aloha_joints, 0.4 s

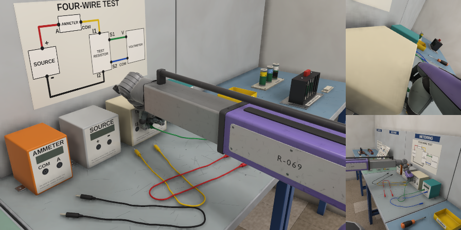R joints 31 90 242 -37 -77 92, 665 -499 52, 18 -8 -98, -44 -90 0, 0, tips 15 38 105, 19 56 104, 7 32 70, -8 29 64, -17 31 56. Torso joints 628. Base. Camera 304 426 532, 26 -88 -40, -96 -28 0
[0.549, 1.566, 0.242, -0.638, -1.352, 1.613, 0.00, 0.015, 0.038, 0.105, 0.019, 0.056, 0.104, 0.007, 0.032, 0.070, -0.008, 0.029, 0.064, -0.017, 0.031, 0.056, 0.628, 0.000, 0.000, 0.000]

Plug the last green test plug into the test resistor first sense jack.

[0.547, 1.566, 0.250, -0.639, -1.352, 1.614, 0.00, 0.017, 0.050, 0.096, 0.021, 0.043, 0.095, 0.007, 0.032, 0.070, -0.008, 0.029, 0.062, -0.016, 0.030, 0.058, 0.628, 0.000, 0.000, 0.000]
